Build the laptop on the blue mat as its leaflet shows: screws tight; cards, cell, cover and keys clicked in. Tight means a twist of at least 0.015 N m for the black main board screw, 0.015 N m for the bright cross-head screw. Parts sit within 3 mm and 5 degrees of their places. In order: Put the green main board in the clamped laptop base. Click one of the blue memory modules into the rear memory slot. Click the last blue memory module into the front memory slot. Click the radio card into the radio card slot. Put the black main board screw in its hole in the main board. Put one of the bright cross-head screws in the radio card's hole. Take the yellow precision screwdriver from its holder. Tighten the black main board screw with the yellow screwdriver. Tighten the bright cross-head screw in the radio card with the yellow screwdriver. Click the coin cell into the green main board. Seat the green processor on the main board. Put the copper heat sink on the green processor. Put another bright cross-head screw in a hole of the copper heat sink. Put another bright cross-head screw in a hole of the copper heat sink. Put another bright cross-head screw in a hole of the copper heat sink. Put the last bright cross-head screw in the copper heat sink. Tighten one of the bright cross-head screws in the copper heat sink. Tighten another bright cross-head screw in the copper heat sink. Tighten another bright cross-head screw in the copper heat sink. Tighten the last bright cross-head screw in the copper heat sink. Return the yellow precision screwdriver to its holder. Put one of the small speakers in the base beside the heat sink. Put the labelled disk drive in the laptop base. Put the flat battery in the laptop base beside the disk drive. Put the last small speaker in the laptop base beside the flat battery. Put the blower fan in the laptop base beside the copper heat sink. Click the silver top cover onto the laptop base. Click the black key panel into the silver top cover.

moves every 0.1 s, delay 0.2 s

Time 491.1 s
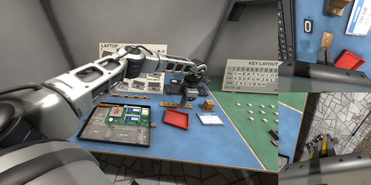C539 R596559239500600500552500414016e616528174 L561602352500600500490500401005e493532331 E536539

L472476498
L454490496
L445497496
L444498495
L444499494
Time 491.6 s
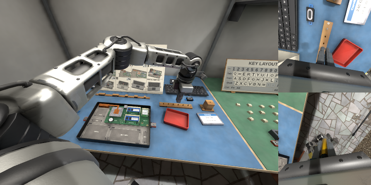C538 R596559239500600500552500414016e616528174 L553594351501600500490500401004e480525336 E536539

L444499495e446493502
L444499495e447495498
L444499495e447499494
L443500495e445500489
L444499495e446504485
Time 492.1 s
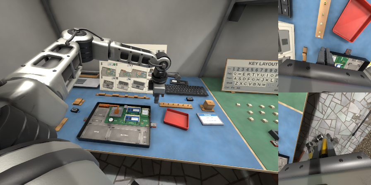C539 R596560239500600500552500414016e616528174 L520593348501600500490500401004e449522339 E536539

L445498495e448506481
L446499496e450508477
L450500495e455511475
L458500496
L473505498
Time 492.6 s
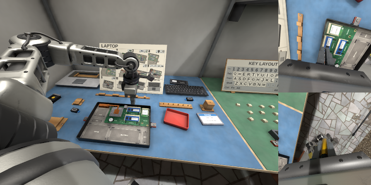C539 R596559239500600500552500414016e616528174 L490593346501600500490500401004e420524330 E536539

L487510499
L496508500
hold
hold
L500500500
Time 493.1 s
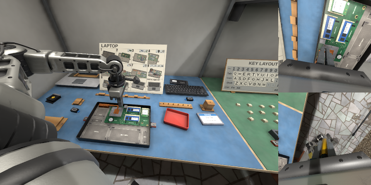C539 R596559239500600500552500414016e616528174 L477595344500600500490500401004e409528323 E536539

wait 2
L500507500
L500514500
L501514500
L500509500
L500504500
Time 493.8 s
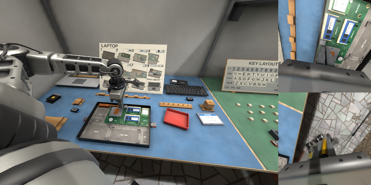C539 R596559239500600500552500414016e616528174 L477598345500600500490500401004e409529323 E536539

hold
hold
L500500500500500500512
hold
hold
hold
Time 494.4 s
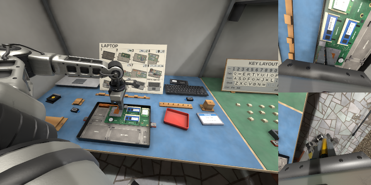C539 R596559239500600500552500414016e616528174 L477601344500600500490500401006e410529323 E536539

L500496500
L500489500
L500485500
L500486500
L500491500
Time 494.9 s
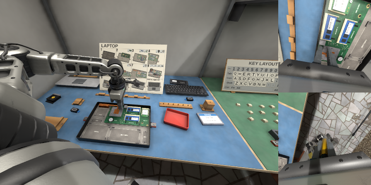C539 R596559239500600500552500414016e616528174 L477598344500600499490499401016e409529323 E536539

L500496500
hold
hold
hold
L508500501500492500500
L517501502500483500500
